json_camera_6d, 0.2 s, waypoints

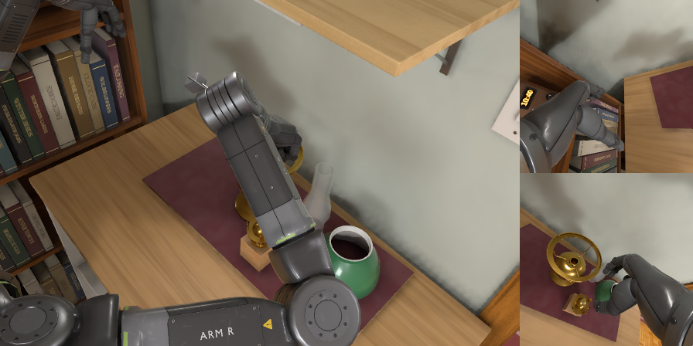R 12 -18 827, -5 69 72, 72 -48 51, 59, tips 15 10 124, 24 83 125, 6 83 125, -10 41 66, -21 39 60. L -320 -264 924, -6 69 72, -38 65 -66, 96, tips 15 12 123, 21 -106 124, 4 -106 125, -13 -107 122, -28 -104 102. Base. Camera 850, 5 -69 -72
{"right": {"position": [0.012, -0.018, 0.827], "rotation": [-0.692, -0.540, 0.479, 0.721, -0.475, 0.505], "gripper": 0.059, "thumb": [0.015, 0.010, 0.124], "index": [0.024, 0.083, 0.125], "middle": [0.006, 0.083, 0.125], "ring": [-0.010, 0.041, 0.066], "little": [-0.021, 0.039, 0.060]}, "left": {"position": [-0.320, -0.264, 0.924], "rotation": [0.925, 0.308, -0.223, -0.376, 0.651, -0.660], "gripper": 0.096, "thumb": [0.015, 0.012, 0.123], "index": [0.021, -0.106, 0.124], "middle": [0.004, -0.106, 0.125], "ring": [-0.013, -0.107, 0.122], "little": [-0.028, -0.104, 0.102]}, "base": [0.000, 0.000, 0.000]}

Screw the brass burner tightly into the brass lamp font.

{"right": {"position": [0.010, 0.028, 0.850], "rotation": [-0.585, -0.603, 0.543, 0.809, -0.385, 0.444], "gripper": 0.059, "thumb": [0.015, 0.010, 0.124], "index": [0.024, 0.083, 0.125], "middle": [0.006, 0.083, 0.125], "ring": [-0.010, 0.041, 0.066], "little": [-0.021, 0.039, 0.060]}, "left": {"position": [-0.320, -0.264, 0.924], "rotation": [0.925, 0.308, -0.222, -0.375, 0.651, -0.660], "gripper": 0.096, "thumb": [0.015, 0.012, 0.123], "index": [0.021, -0.106, 0.124], "middle": [0.004, -0.106, 0.125], "ring": [-0.013, -0.107, 0.122], "little": [-0.028, -0.104, 0.102]}, "base": [0.000, 0.000, 0.000]}
